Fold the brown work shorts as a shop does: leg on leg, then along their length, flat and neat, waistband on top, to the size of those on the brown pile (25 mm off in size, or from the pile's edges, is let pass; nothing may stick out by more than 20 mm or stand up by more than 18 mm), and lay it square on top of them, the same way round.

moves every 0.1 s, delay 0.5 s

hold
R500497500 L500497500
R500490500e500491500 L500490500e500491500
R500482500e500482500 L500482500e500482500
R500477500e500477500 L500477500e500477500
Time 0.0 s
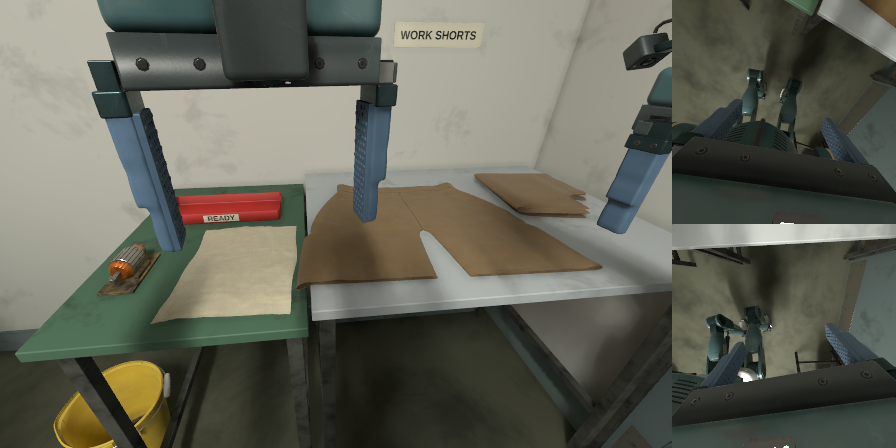C530 R575533313501600500596499528110e615504255 L487525293500600500596500528110e420483262 E483529

R500477500e500477500 L500477500e500478500
R500480500e501479500 L500480500e500479500
R500488500e501486500 L500488500e499484500
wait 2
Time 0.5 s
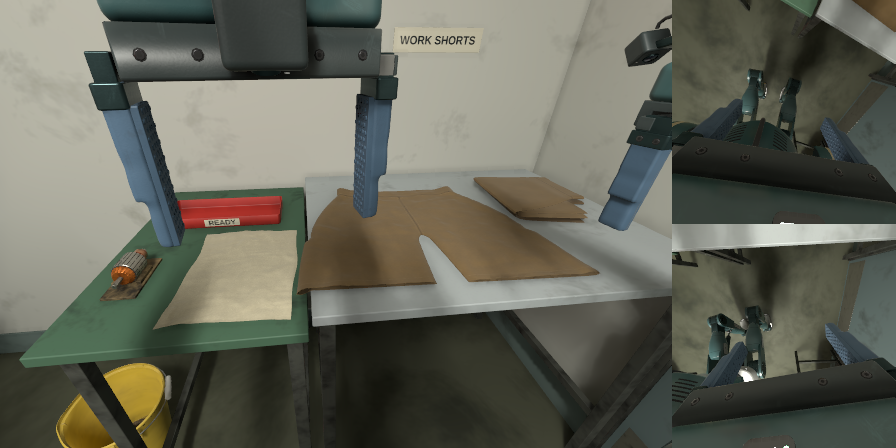C530 R575532313501600500596499528110e615503255 L487524293500600500596500528110e420483262 E483529

hold
hold
hold
hold
B502497501
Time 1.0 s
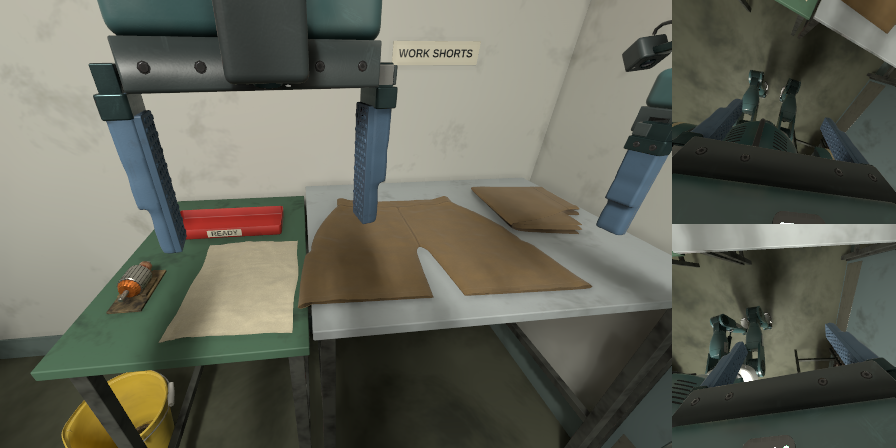C530 R575533313501600500596499528110e615504255 L487525293500600500596500528110e420483262 E483529

B504493503
B506489504
B508486505
B510483506
B512480508
B514477509
B516474510
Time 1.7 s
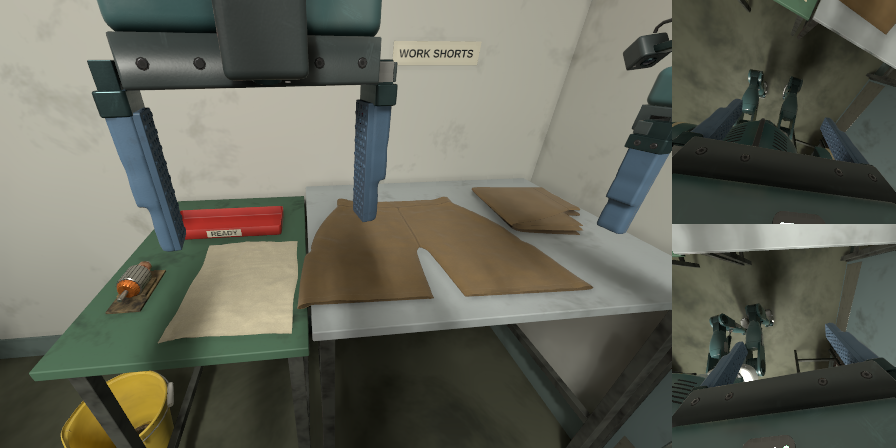C530 R575533313501600500596499528110e615504256 L487524293500600500596500528110e421483262 E483529

B517471511
B518469512
B520466513
B521465514
B522464514
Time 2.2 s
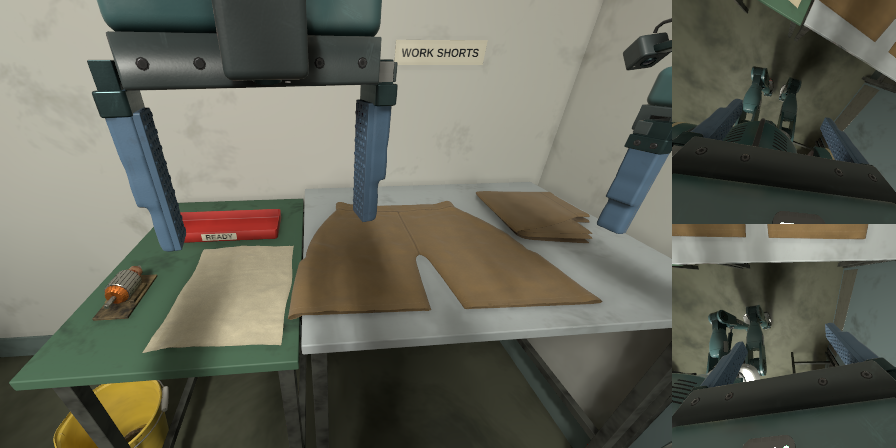C530 R575533313501600500596499528110e615504255 L487524293500600500596500528110e420483262 E483529

B522462514
B523461515
B524461515
B524461515
B523461515
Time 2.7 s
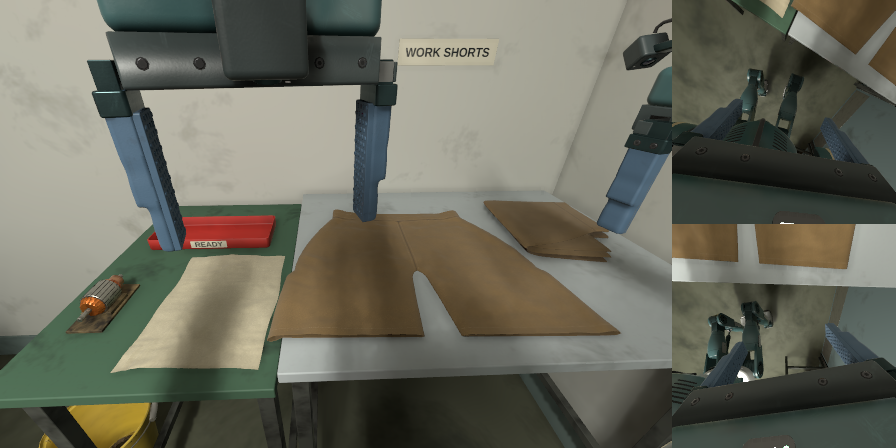C530 R575533313501600500596499528110e616504257 L487524293500600500596500528110e422483263 E483529

B523462515
B522462514
B522463514
B521465514
B520467513
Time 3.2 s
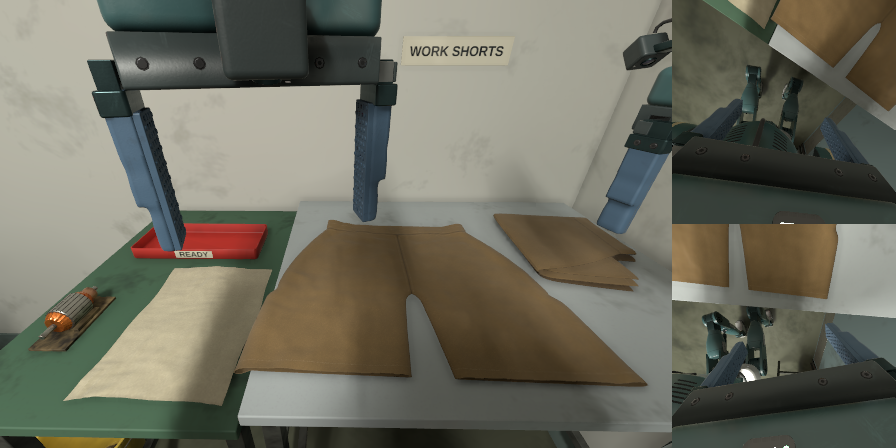C530 R575533313501600500596499528110e616504258 L487524293500600500596500528110e422483263 E483529

B518469512
B517472511
B515474510
B514477509
B512480508
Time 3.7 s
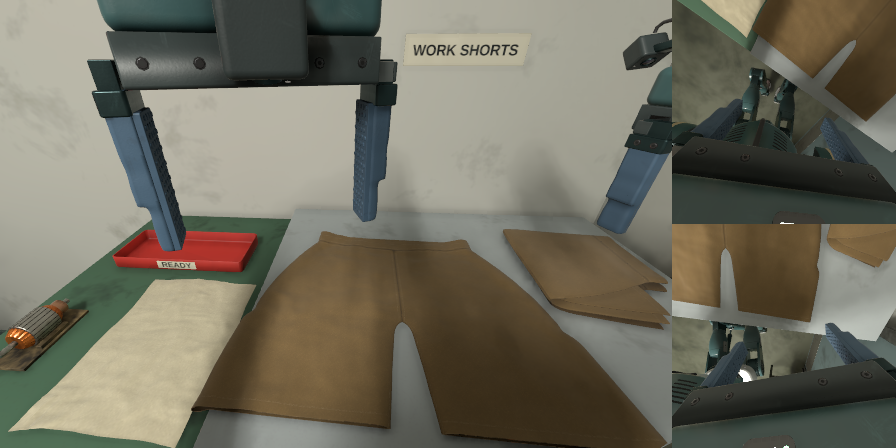C530 R575533313501600500596499528110e616504257 L487524293500600500596500528110e421483263 E483529

B510483506
B508486505
B506490504
B503494502
hold
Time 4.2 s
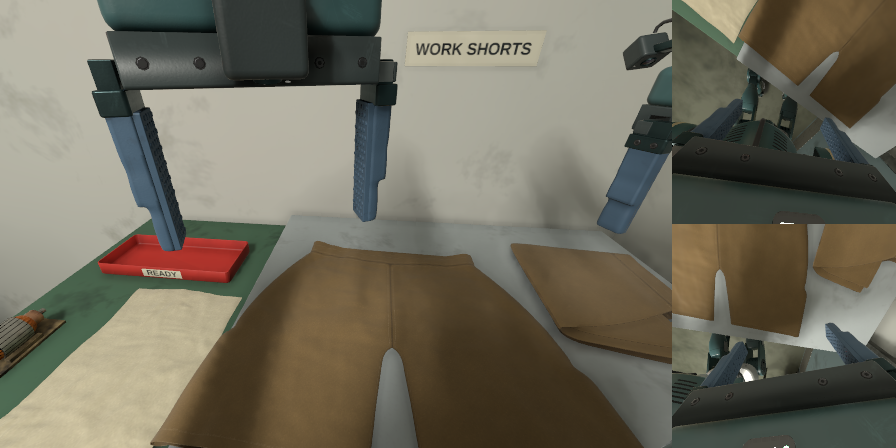C530 R575533313501600500596499528110e615504256 L487524293500600500596500528110e421483262 E483529

hold
hold
hold
hold
hold
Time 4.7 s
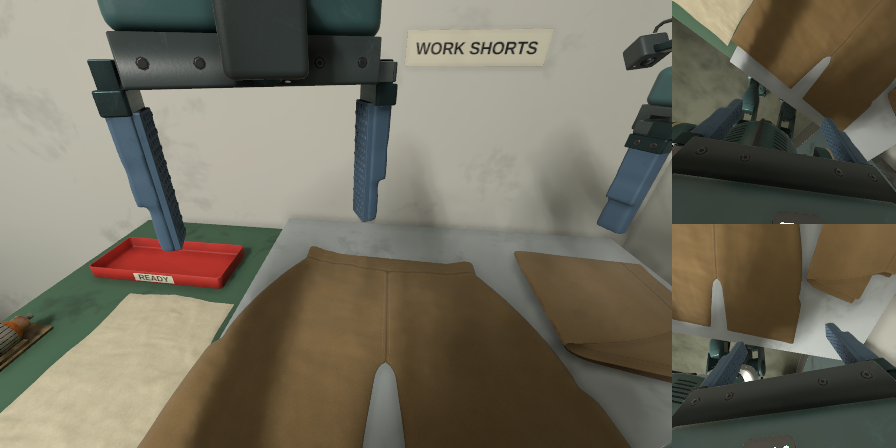C530 R575533313501600500596499528110e615504255 L487524293500600500596500528110e420483261 E483529

E499507
E496528
E491555
E488573
E488570
E492547
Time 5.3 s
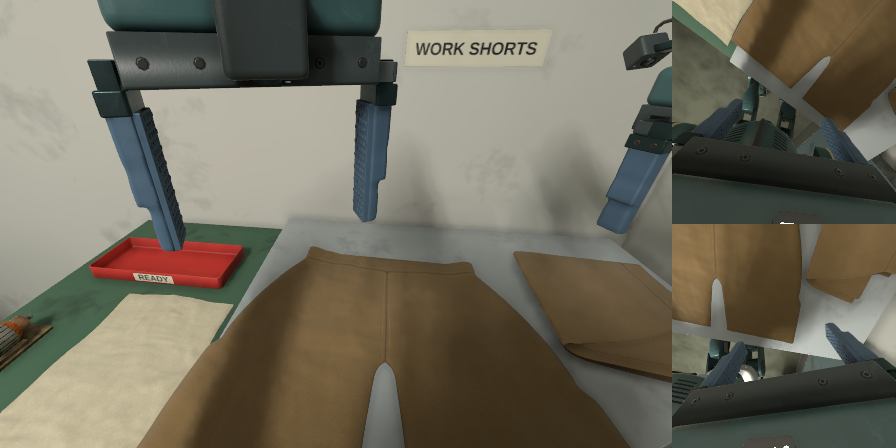C530 R575533313501600500596499528110e615503255 L487524293500600500596500528110e420483262 E483529

hold
hold
hold
hold
hold
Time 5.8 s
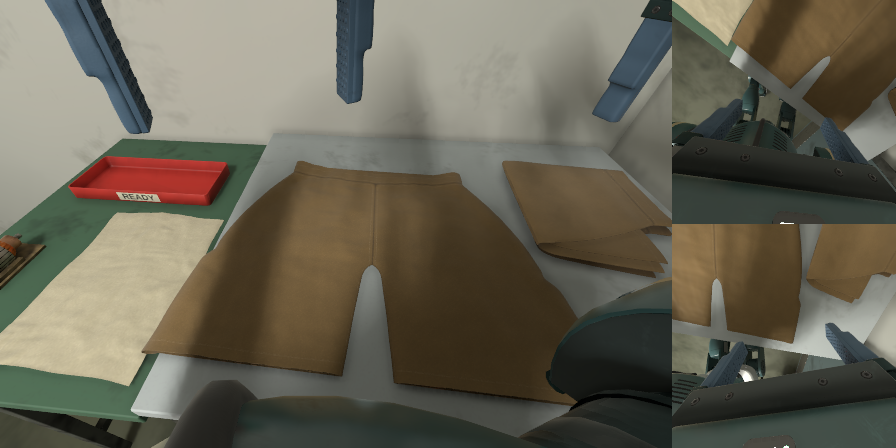C547 R570527320501600500594499533110e613497265 L484518296500600500594500533110e419477260 E480547

hold
L496502501499497499460
L492503501499494499460
L489504502499493499460
L489505502498492498460
L488506502498492498460
L488505503498491498466
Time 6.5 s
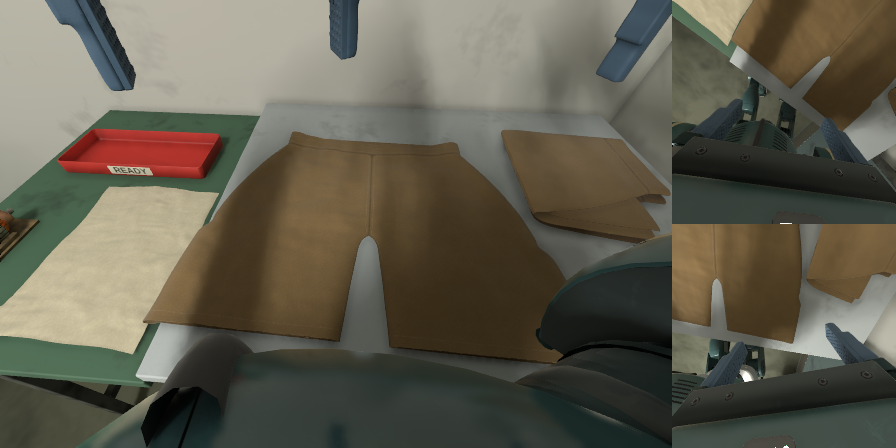C549 R569526321501600500594499534110e613497266 L483518296500600500594500534110e418476260 E480549

L487505503498491498500
L487506503498490498500
L486507503498490498500
L486507502498489498500e488503494
L485508502497488498500e488503493
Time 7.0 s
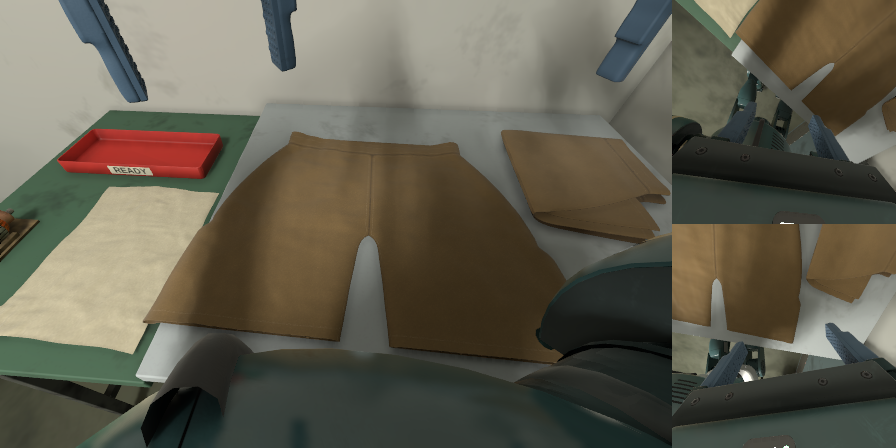C549 R569526321501600500594499534110e613497266 L478520297503600497588499547065e412478259 E480549

L485508503497488497500e487504494
L484508504497488497500
L484508503497488497500
L484509503498487497500
L484510503498486498500
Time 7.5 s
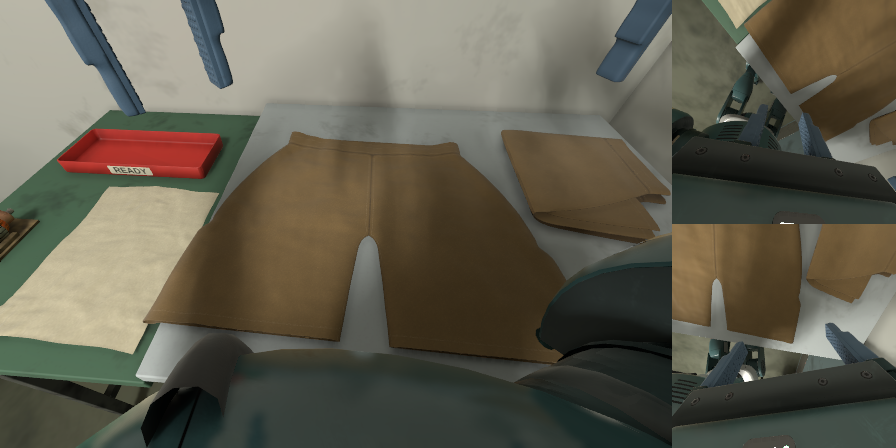C549 R569526321501600500594499534110e613497266 L470524298508599494577498563045e405480257 E480549

L483510503497486498500
L484510503497486497500
L484511503497486496500e487506491
L483511502497485497500
L484511502497485497500
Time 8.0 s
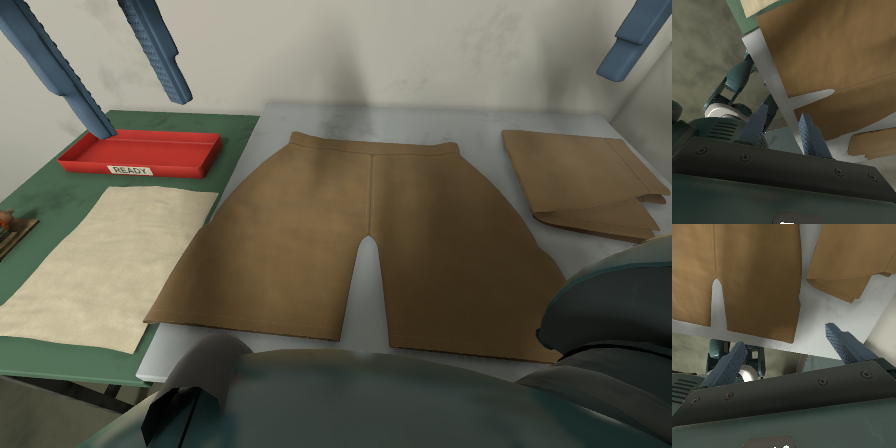C549 R569526321501600500594499534110e613497266 L462528300515598492560497580045e397484254 E480549

L485512503497485497500
L484512503496485497500
L485512502496485496500
L486512502497484496500
L486513502497484497500e490505489
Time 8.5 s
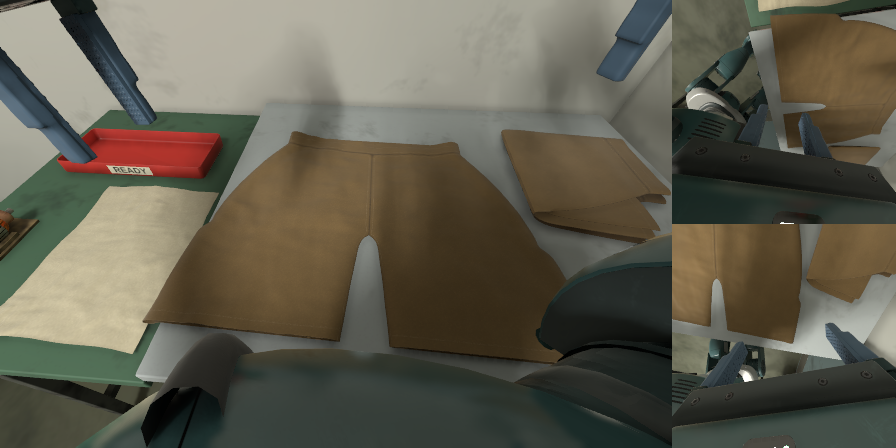C549 R569526321501600500594499534110e613497266 L453534302523597491537500593045e390487249 E480549

L486513502497484497500
L487513501496484497500
L488513501495485496500
L488514501493485496500
L489514500491486495500
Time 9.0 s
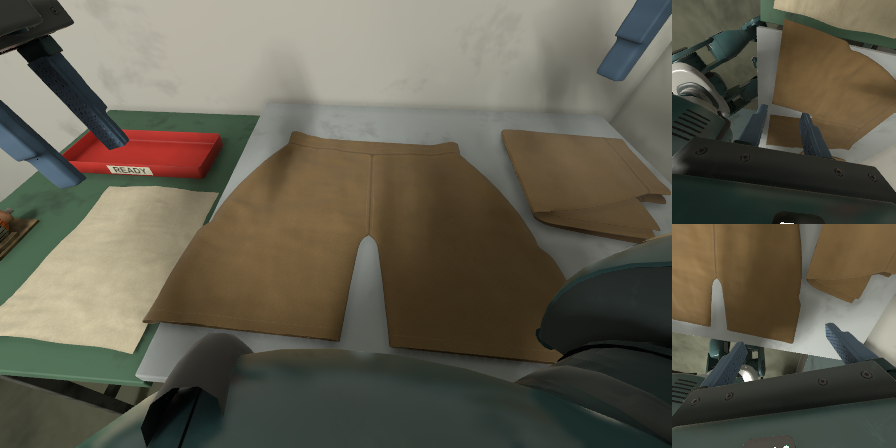C549 R569526321501600500594499534110e613497266 L445540303532595493509504600045e384492245 E480549

L489514500489487495500
L489514501489487495500
L489514501489487495500e496507501
L490514501490487495500
L490514501490487495500e493513501
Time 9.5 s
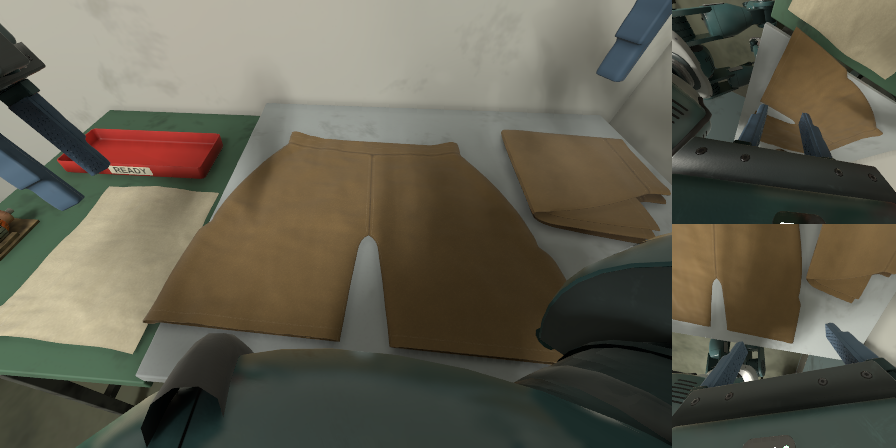C549 R569526321501600500594499534110e613497266 L439548304540592494481515597045e379496242 E480549

L490515500489488495500e490519502
L491515500489488495500
L492515501490488495500
L492514500491488496500e493515499
L492514500491489496500e492518498
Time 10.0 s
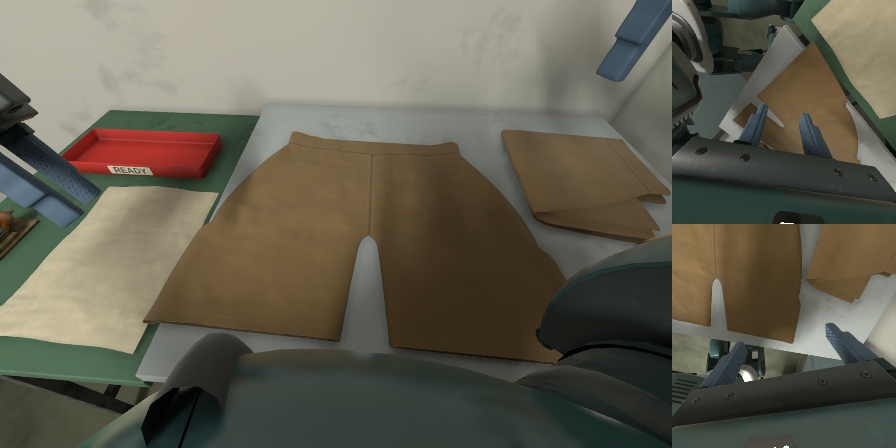C549 R569526321501600500594499534110e613497266 L433555304551585487461536585045e375502242 E480549

L492514500491489496500
L493514501491489496500
L494513500491489496500
L495513500491490496500e495514498
L494513500492490496500e494517497
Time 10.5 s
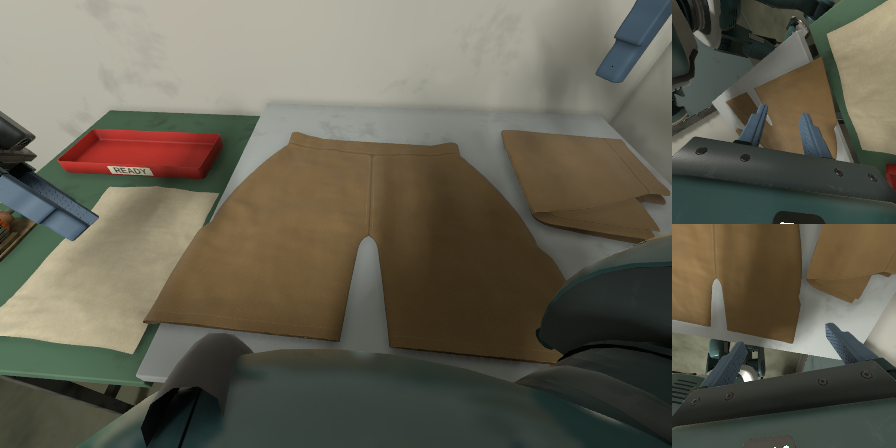C549 R569526321501600500594499534110e613497266 L428563304561578484448555566045e371511242 E480549

L495513500492490496500
L495512500492491496500
L496512500493492496500
L496511500493492497500
L497510500493492497500
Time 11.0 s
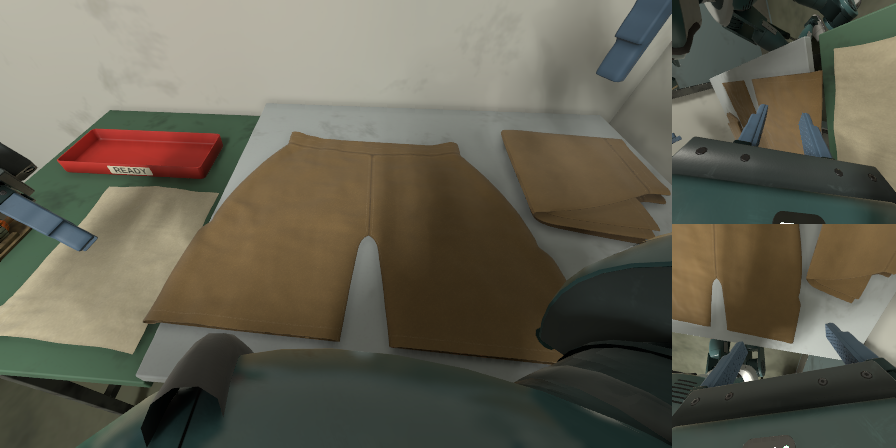C549 R569526321501600500594499534110e613497266 L425570304570570484442568544045e369518241 E480549

L497510500494492497500
L497510500495493497500
L497509500495493498500
L498508500495494498500e497511496
L499507500495495498500
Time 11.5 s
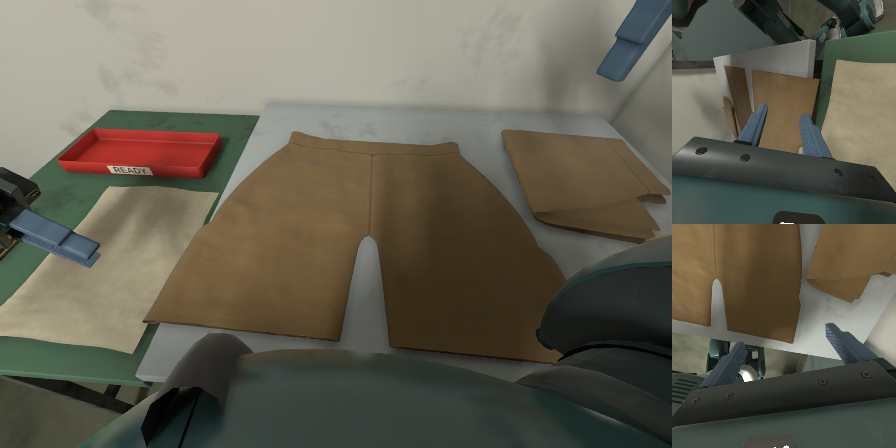C549 R569526321501600500594499534110e613497266 L423577304576563487441577524045e367522240 E480549

L499505500
hold
L500500500500499500500
hold
hold
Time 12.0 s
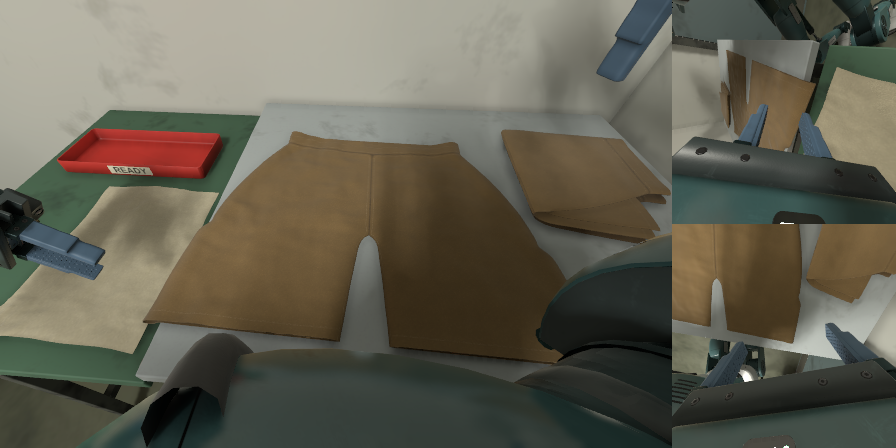C549 R569526321501600500594499534110e613497266 L421581304581558490442581509045e366527239 E480549

hold
R499501500500500501500
R497502500499501503500
R494503501498503506500
R490505501497505509500
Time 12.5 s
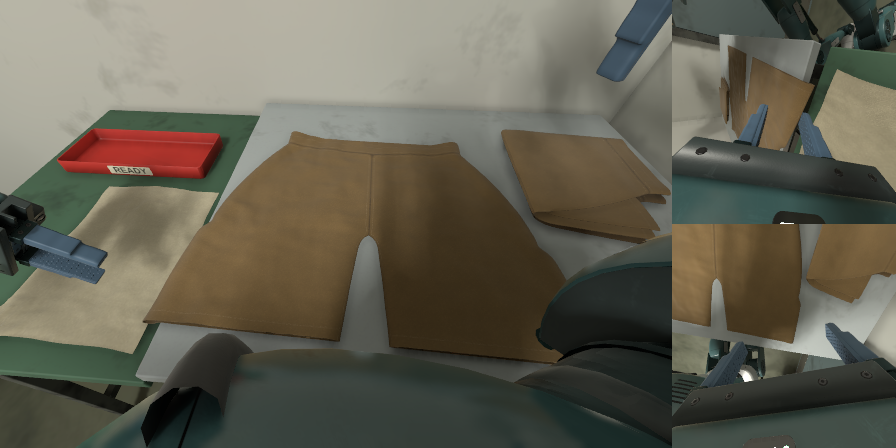C549 R569526321501600500594499534110e613497266 L421582304581558491443582506045e366527238 E480549

R486506501496506512500e504507503
R483506502494508516500e505509504
R479506502492510519500e506513506
R476505503490512521500e506515507
R473501504487513524500e507518508
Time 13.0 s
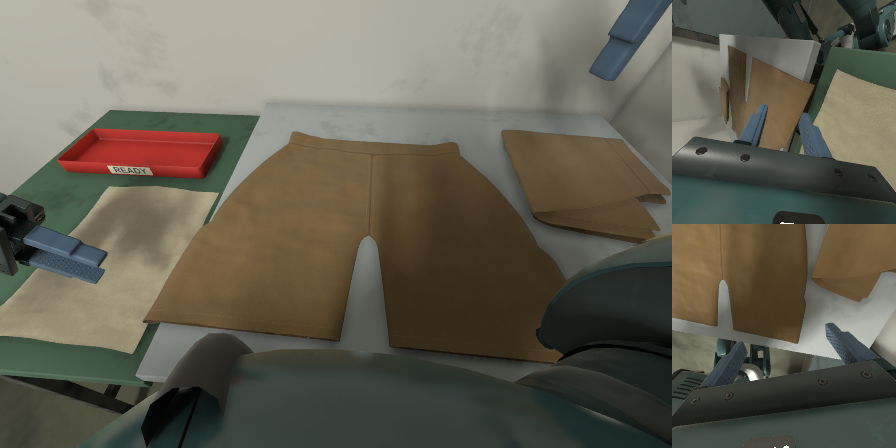C549 R567527321492600497595508530110e614499267 L421582304581558491443582506045e366527238 E480549

R471497506484515526500e507520510
R470493509481517528500e507523511
R470488512477518530500e506524512
R471483515472519531500e506527513
R474479521468519531500e505528513
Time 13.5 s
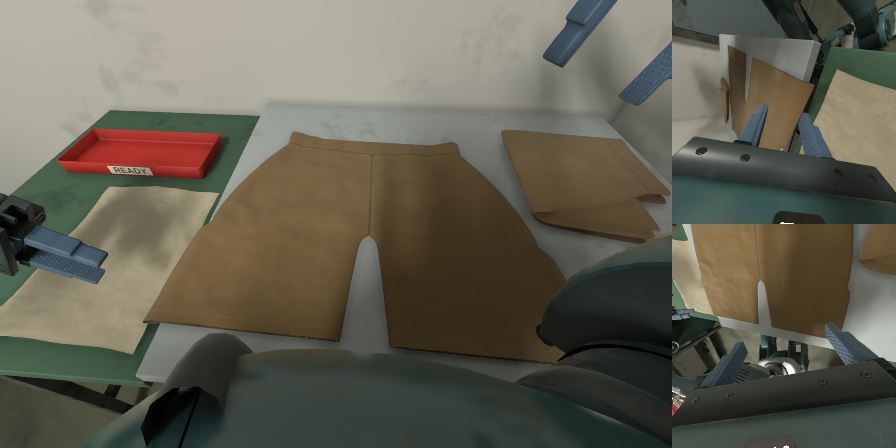C549 R554530323452586486587549503110e617506270 L421582305581558491443582506045e366527238 E480549

R479476528463519532500e503530515
R485475535458518532500e501531516
R491476543453516533500e499533518
R498482552448513533500
R503491560444510533500
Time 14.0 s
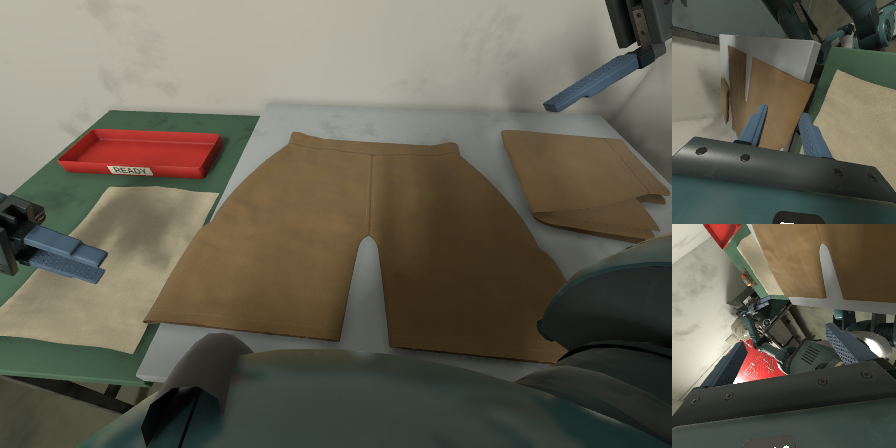C549 R539521332409536480541574447110e620519277 L421582305581558491443582506045e366527238 E480549

R506505567440507532500
R506519572437504533500e489533521
R503536574435501533500e486530521
R497553571433497533500e483529522
R489574567430495534500e479532523
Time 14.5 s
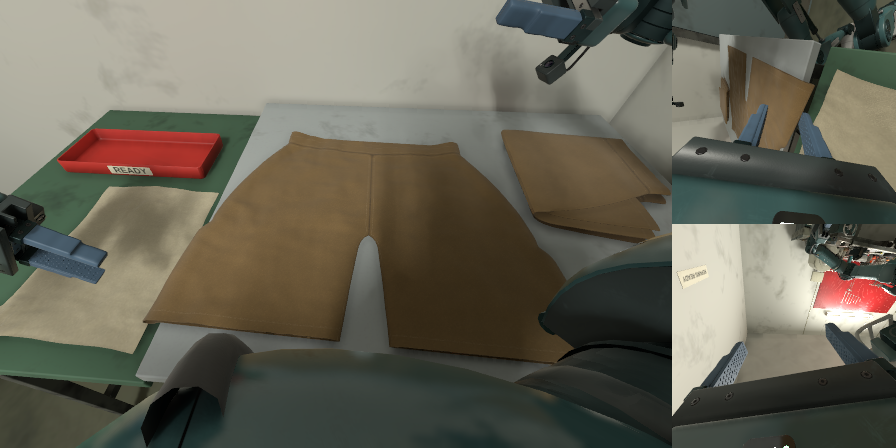C549 R537512355404472501495515401110e619537286 L421582304581558491443582506045e366527238 E480549

R475592560427493534500e475533523
R458599549428492530500e470529526
R446587534436492522500e467524527
R443565522447493514500e467515526
R446546516456496507500e466509525
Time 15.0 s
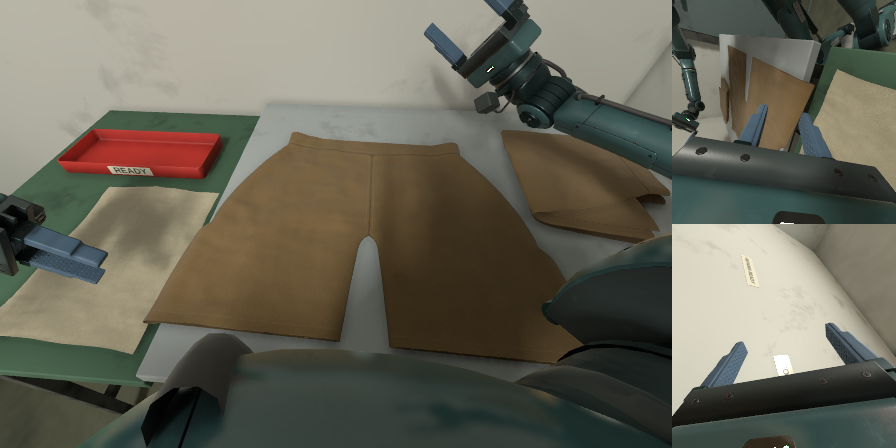C549 R538535393431452554522415453110e611554298 L421582304581558491443582506045e366527238 E480549

R450533513462499502500e465504525
R454526510465502500500e465500524
R459522507467505499500e464496523
R463519503468508499500e463493522
R466517499468511499500e462490520
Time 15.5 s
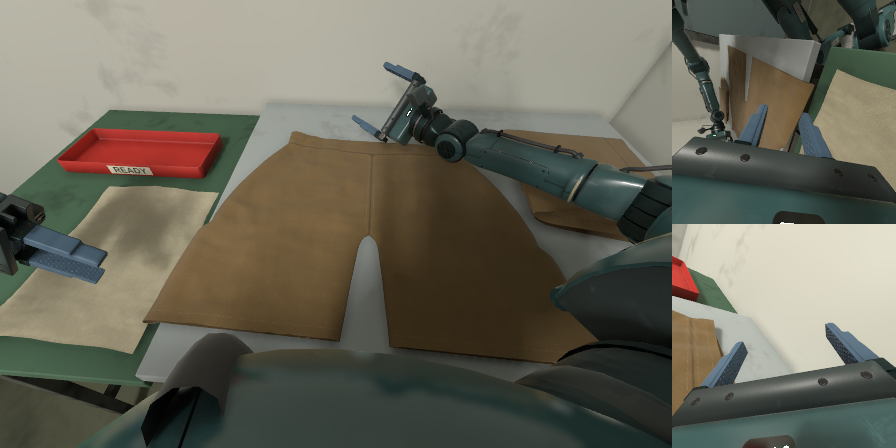C549 R512575412433501574556435551110e594565313 L421582304581558491443582506045e366527238 E480549

R471514497470514498500e462488518
R475510494472517498500e462485517
R479506492474519497500e464484513
R484501491478520496500e465483511
R488498490481521496500e467481509
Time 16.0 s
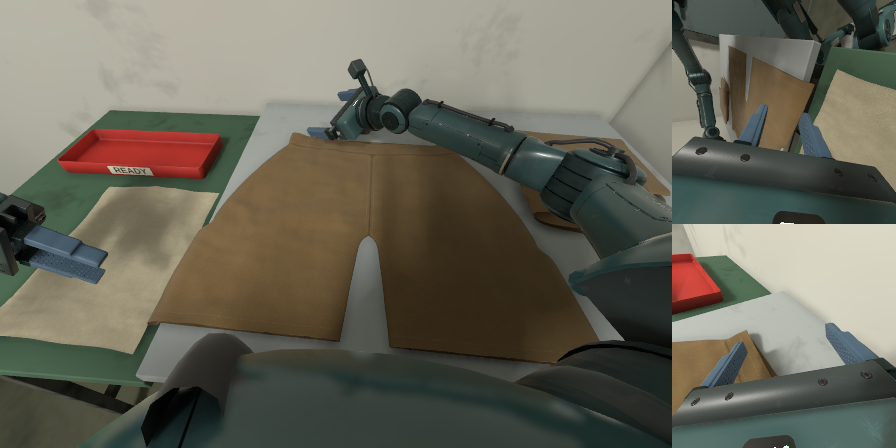C549 R490588415439544566563476574110e574563325 L421582304581558491443582506045e366527238 E480549

R491495490484522496500e469482506
R494492489488522495500e472483504
R496490489490521495500e474484502
R498489489492521496500e477484501
R498489490494519497500e479486500
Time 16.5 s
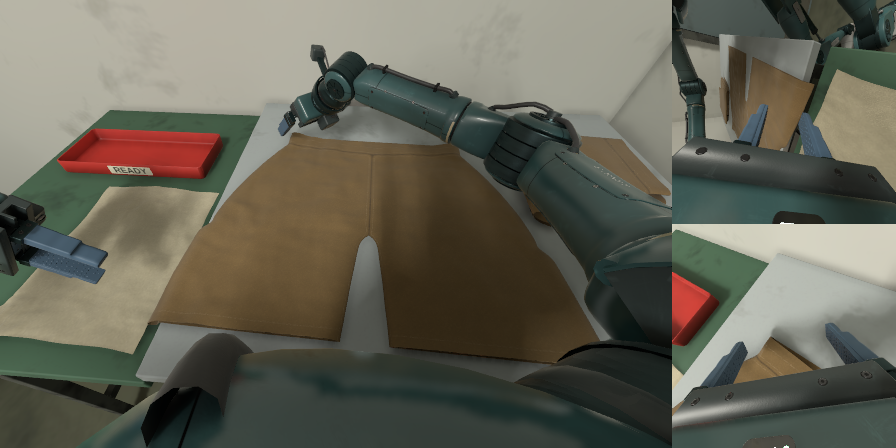C549 R478590410465576555587505549110e555554332 L421582304581558491443582506045e366527238 E480549

R499490490496517497500e481488500
R500491491497515497500e484490499
R500492492498513498500e487492499
R500493494498511499500e489491499
R500494495499509499500
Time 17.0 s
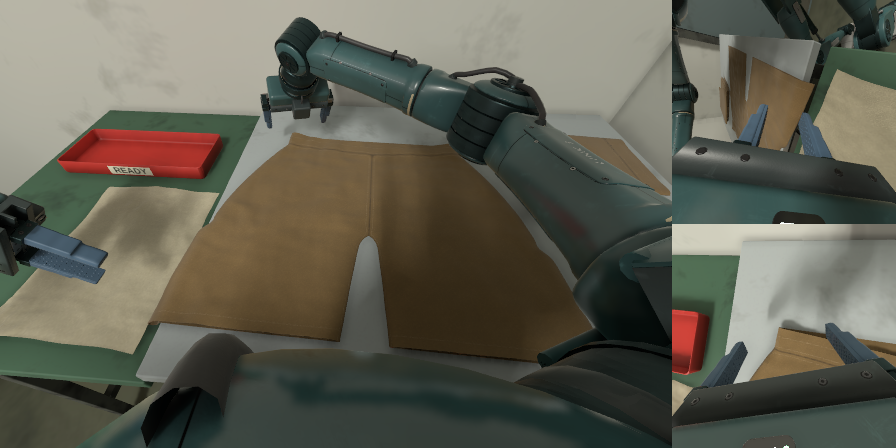C549 R476585405488586550599504516110e542546333 L421582304581558491443582506045e366527238 E480549

R500495496499507499500
R501498497500504499500
hold
R500499500
hold
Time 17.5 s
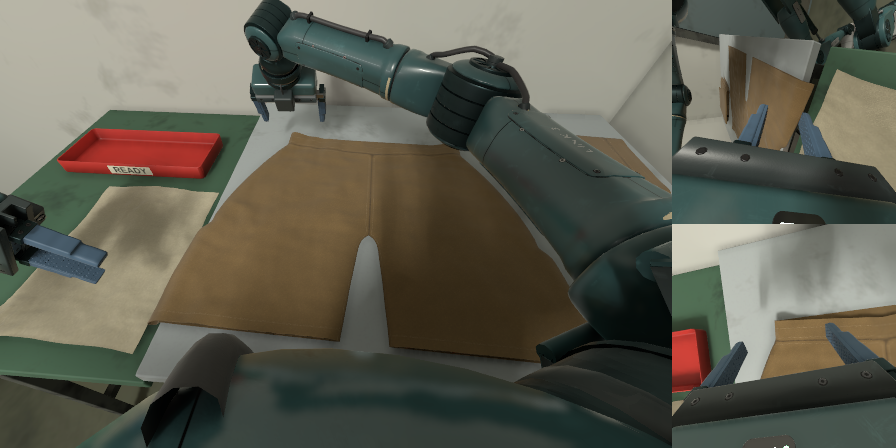C549 R476581401502588547600501493110e535541333 L421582304581558491443582506045e366527238 E480549

hold
hold
R500502501499500500460 L501504499
R499504503499500500460 L502509498
R498506504500500500460 L503512498
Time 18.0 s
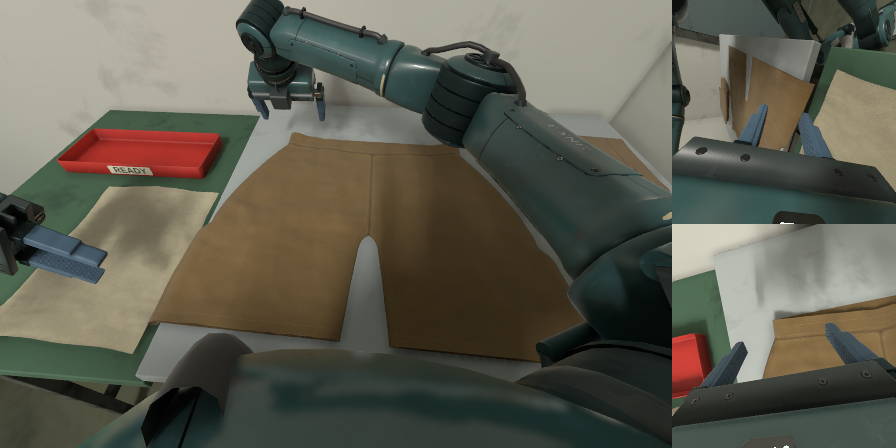C549 R476580400505588547599500490110e534540333 L421582304581558491443582506045e366527238 E480549

R498507504501500500460 L504513498
R498507504500500500460 L504514498
R498508505 L504515498
R498508505 L505515498
R498509505 L506514498
R499509504 L506514498
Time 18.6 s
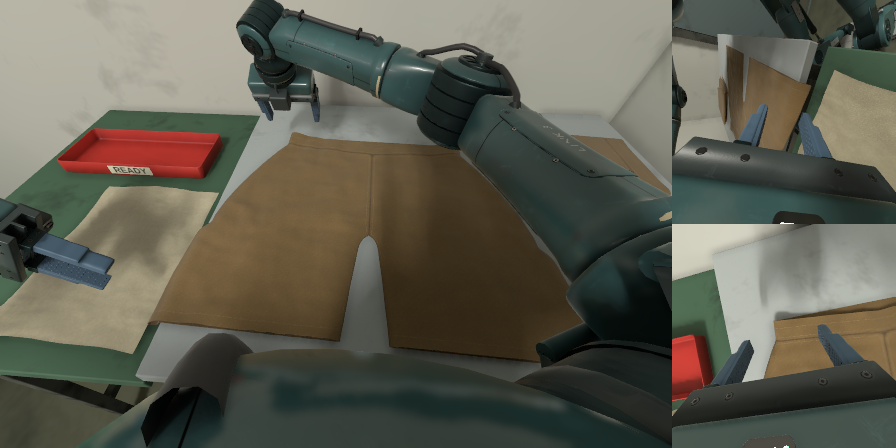C549 R475583402505588547599500489081e533541332 L422587304581558491443582506045e366529239 E480549

R499509504 L506513498
R499509504 L506512498
R499509502 L506511499
R500509502 L507510499
R500510502 L507509499
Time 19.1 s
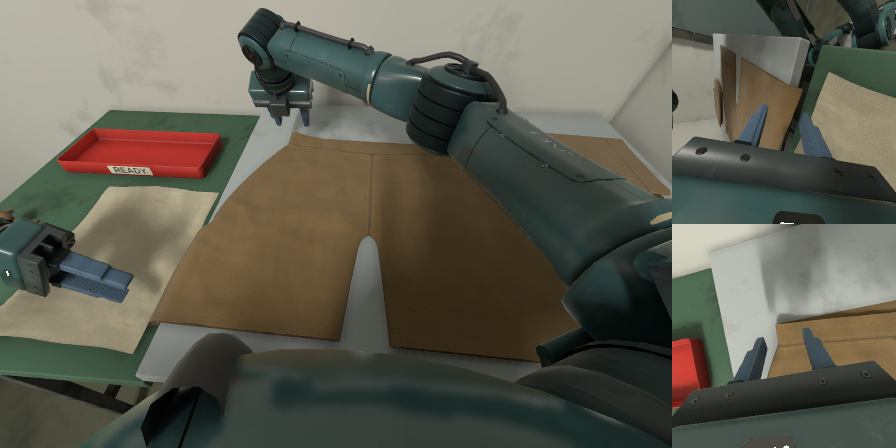C549 R474587404505589546599500489050e529543331 L425594303581557491443582506045e366532240 E480549

R500510501 L507506500
R500509500 L508504500
R500508501 L508503500
R499508501 L508502499
R499508500 L508501499
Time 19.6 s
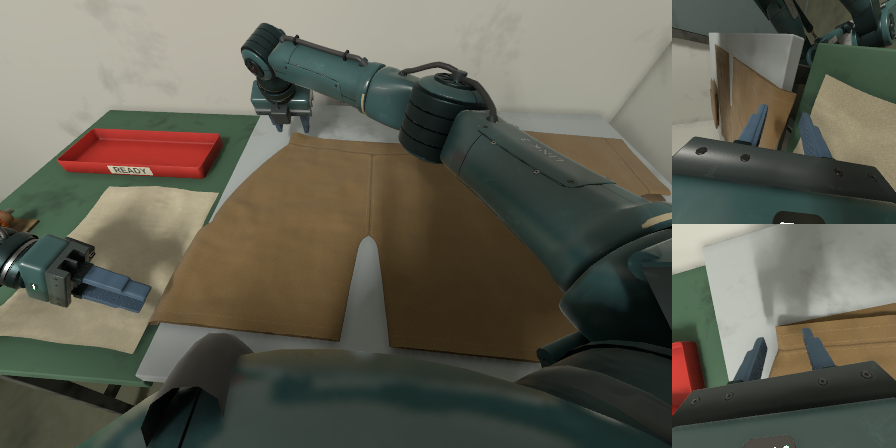C549 R474592406505588546599500489050e527545331 L429600302581557491443582506045e366534242 E480549

R500507500 L508501499
R501506501 L507501500
R500506501 L507500500
R500505500 L506500500
R500504500 L505500499
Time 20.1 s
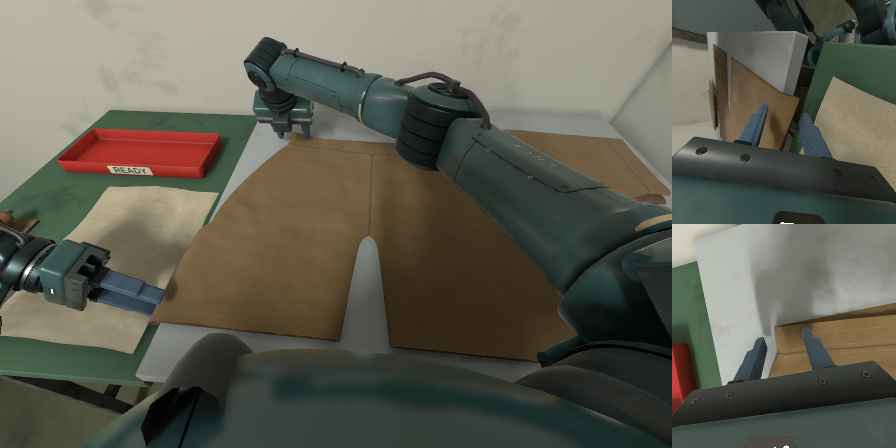C549 R474597406505588546599500489050e526547330 L433602301581558491443582506045e367535243 E480549

R500503500 L503500499
hold
hold
R501503500500500500477 L500498501e501495502
R503503499 L501495501
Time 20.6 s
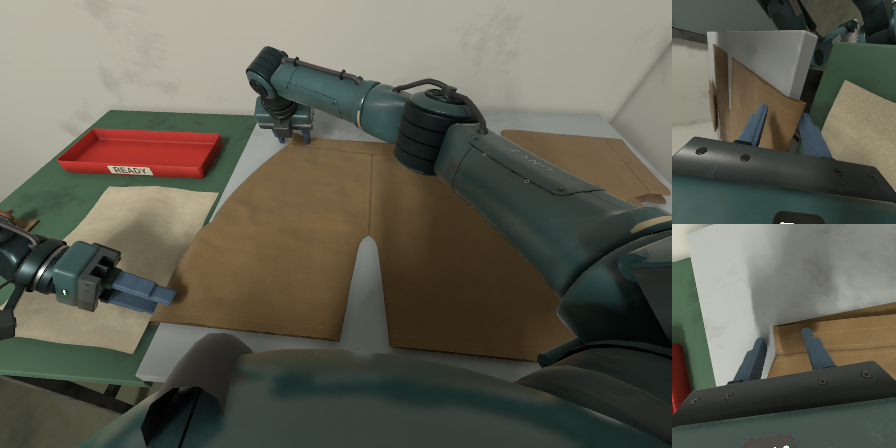C549 R474599406505588547599500489050e526549330 L436602301581558491443582506045e367535244 E480549

R504503499 L501493500
R504503499 L501493500
R504503500 L500493500
R504503500 L501495500
L501497500
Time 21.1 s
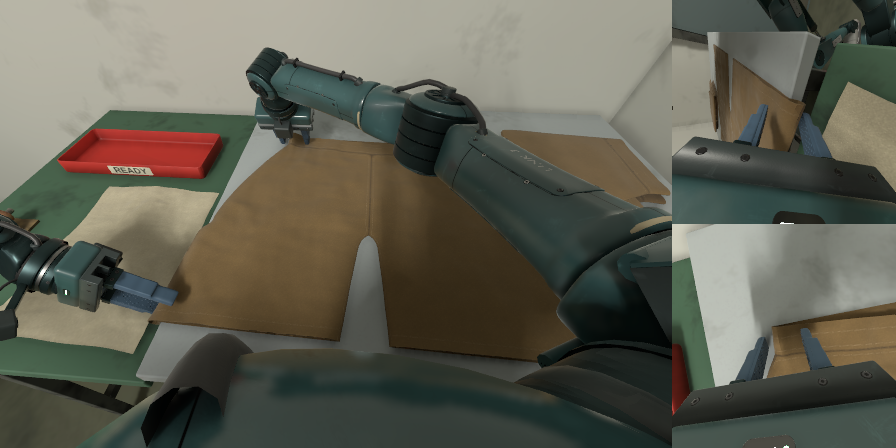C549 R475599406506588547599499489037e527549330 L437601301581557491443582506045e367533245 E480549

hold
hold
hold
R503503500499500500490 L500500500500500500460
R504503500499500500490 L500500500500500500460
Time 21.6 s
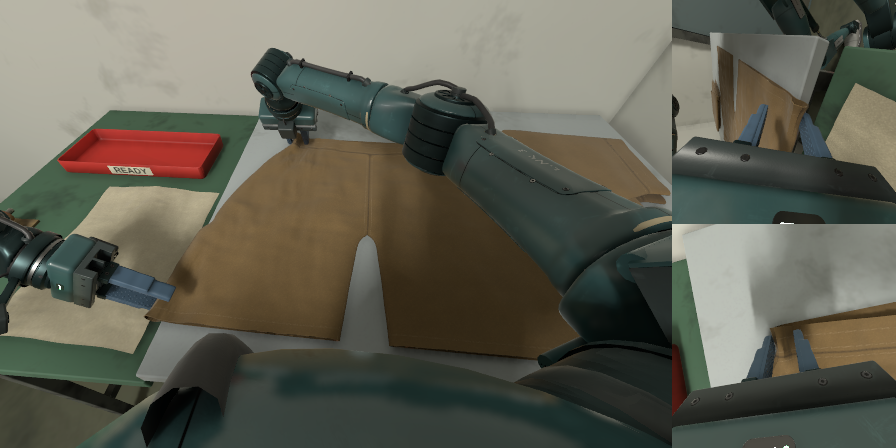C549 R476599406505588547599500489027e529549331 L437598301581558492443582506045e367532244 E480549

R505503500499500500490 L500500500500500500460
R505503499500500500491 L499500501500500500467
R506503499500501500492
R505503500499501500495
R503503500499500500500 L501501500
hold
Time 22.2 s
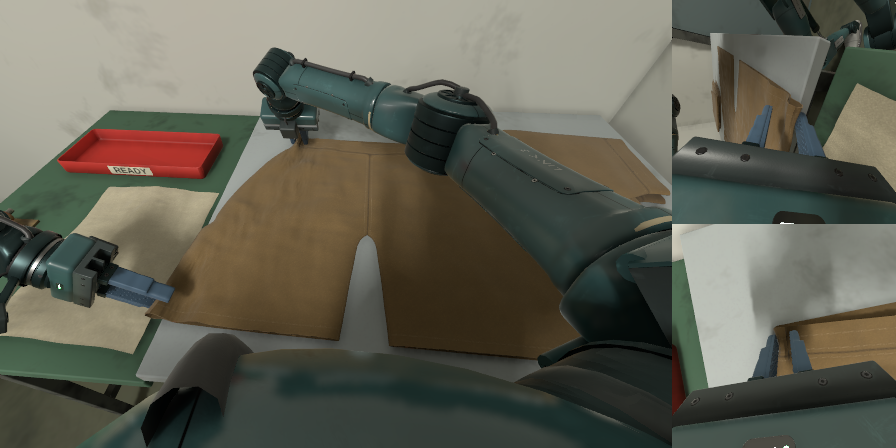C549 R477599406505588547599500490015e531549331 L437598301581558491443582506024e367532244 E480549

hold
hold
R502501500 L501494500500500501500
R502499500 L504488500500500503500
R502497501 L506484500500500505500
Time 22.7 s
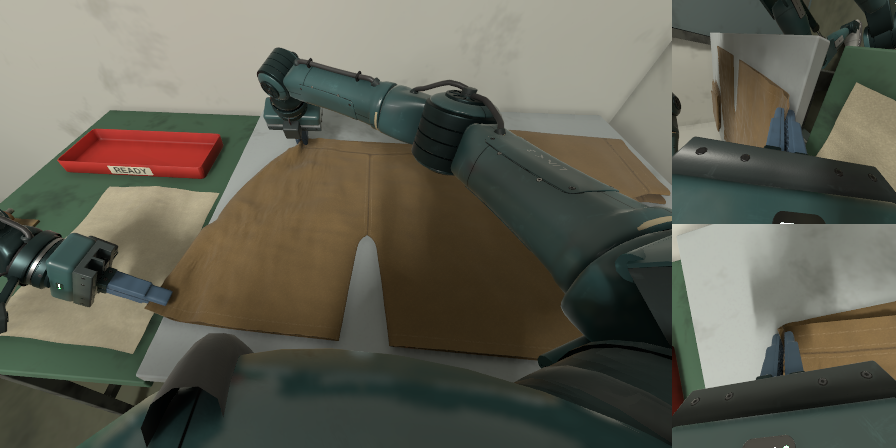C549 R479599406505588547599500490004e533550332 L437598301581558492443582506002e367532244 E480549

R502495501 L507483499500500505500
R501493500 L507482499501500506500
R501492500500500500490 L509480499501500506500
R501492500 L511479499501501507500
R502492500 L512478499500501507500
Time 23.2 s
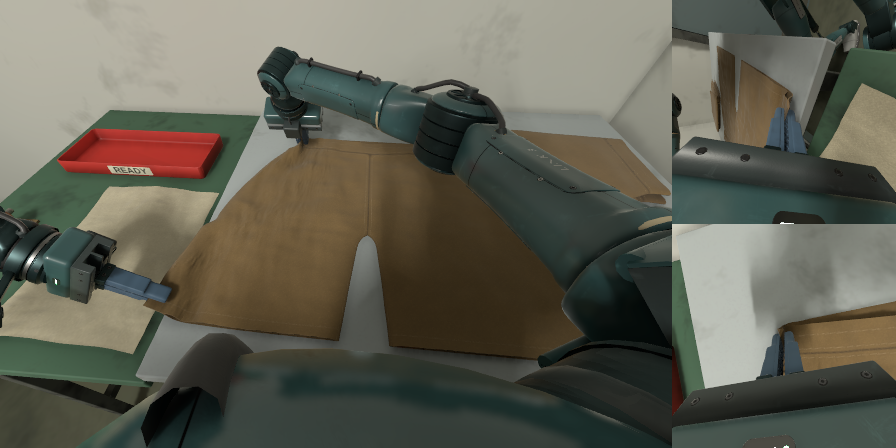C549 R479599406505588547599500490004e533549332 L439594301579561492440579506002e367529243 E480549

R502491500e504493502 L513478499500500507500e507475503
R502491500 L515478498501500508500e509474504
R503491500 L516478498501500508500e510476505
R503492500 L517479498501500509500e512475506
R503492500 L518480499501500510500e516472508
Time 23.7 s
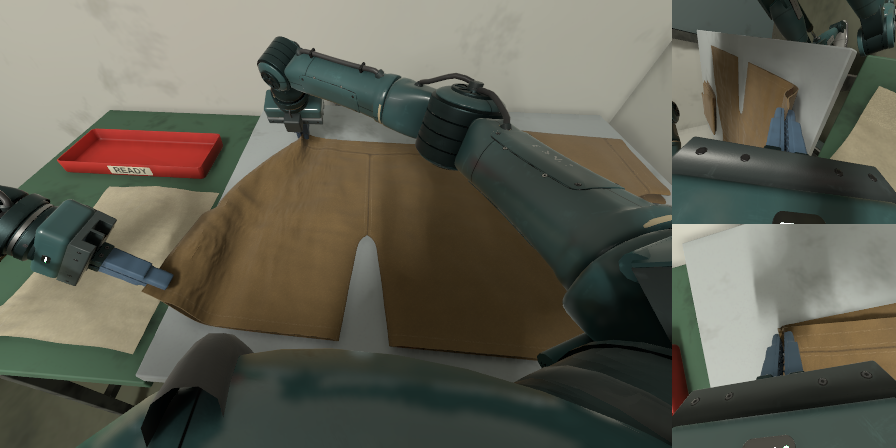C549 R480595406505588546599500489004e534548332 L444583300571570492431571508002e369520243 E480549

R503492500 L519481499501500510500e519470509
R504492500 L520481499501500511500e522470510
R504492500 L520482498501500511500e524470509
R505493500 L521484498501500510500
R505494500 L521485498501500510500
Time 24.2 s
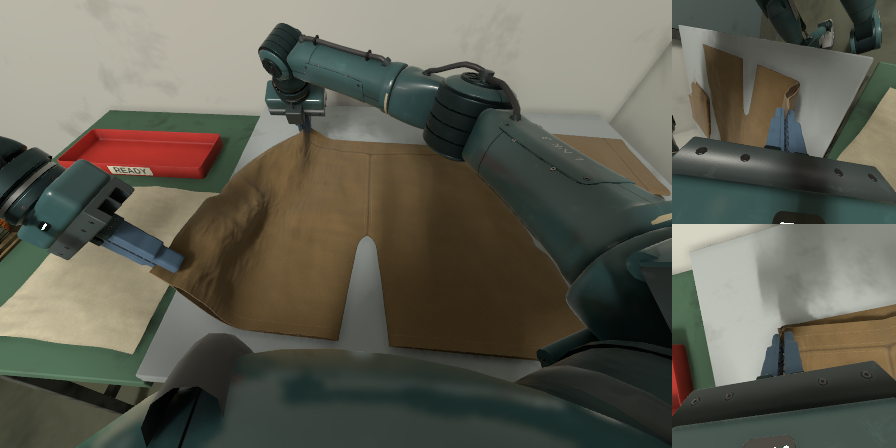C549 R481590405505588546599500490004e536545333 L452572299559581494420559509002e375506246 E480549

R505495499 L521487498501500509500
R505494499 L520488498501500509500
R505495500 L519490498501500508500
R504496500 L517491498500500507500
R504496500 L515492499500500506500
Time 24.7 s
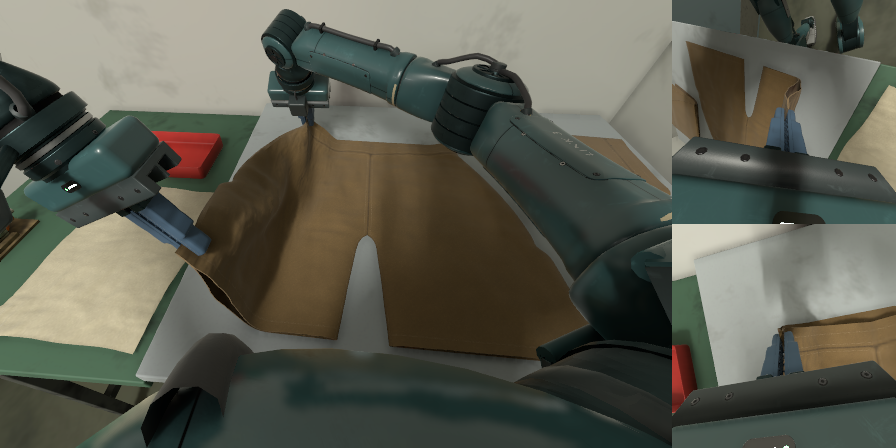C549 R483586405505588546599500490004e539543333 L463563298542591496410542510002e388490251 E480549

R503496500 L513493499501500505500
L508497499
L503499500500500501500
hold
hold
